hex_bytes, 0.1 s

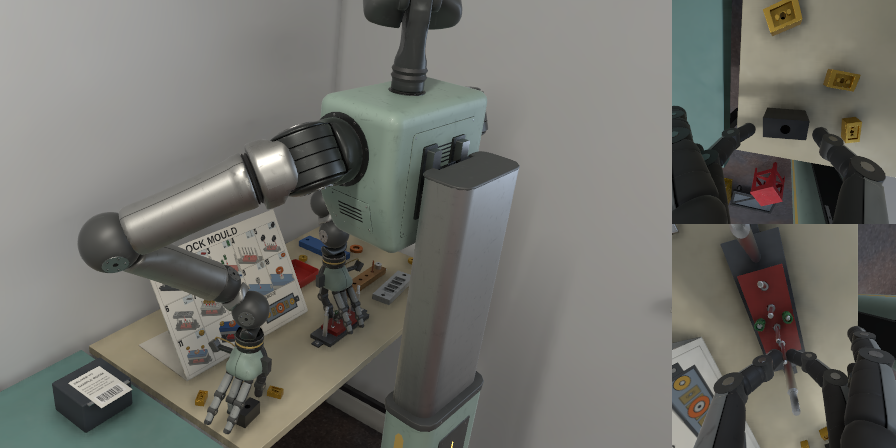R 68 954 1418, 7 100 -6, 69 -9 -72, 2, tips 0 -11 145, 23 78 146, 0 10 147, -23 83 143. L -118 968 1083, -1 100 -2, 49 3 87, 66, tips 0 43 145, 23 -102 129, 0 -41 147, -23 -98 133. Base. Camera 1018, 3 44 90, 100 -8 0

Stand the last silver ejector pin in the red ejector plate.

800800800800800800FAD8007F48028008008008008008008007EC8098038038328008008008E28007D2800800800800800813800800800800800800800
